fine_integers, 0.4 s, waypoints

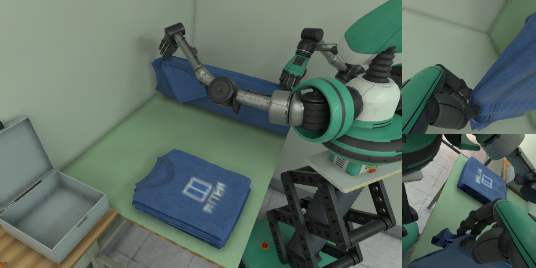R 290 75 255, 0 0 -100, -53 85 0, 0, tips 16 44 122, 28 55 125, 5 57 126, -13 52 122, -28 52 109. L 732 453 252, 40 34 -85, -73 67 -7, 0, tips 19 -40 124, 21 -56 126, 4 -47 125, -12 -47 122, -28 -49 109. Base. Camera -422 833 792, 69 -36 -63, -40 -91 8
29017,7483,25527,8713,-30143,16,0,1596,4372,12217,2832,5526,12517,539,5749,12635,-1288,5150,12224,-2787,5191,10924,73211,45317,25158,-10733,23730,2045,0,1924,-3960,12424,2135,-5607,12633,353,-4694,12479,-1237,-4721,12178,-2780,-4907,10904,0,0,0

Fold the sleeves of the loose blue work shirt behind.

29830,6444,23757,8842,-30154,94,0,2068,7529,10324,1996,3642,11590,519,4348,11963,-1255,4953,12146,-2778,5186,10925,74044,44372,23455,-10690,23818,2193,0,2043,-7505,10477,1936,-3310,11585,518,-3724,11895,-1236,-4714,12179,-2773,-4903,10904,6,20,-8
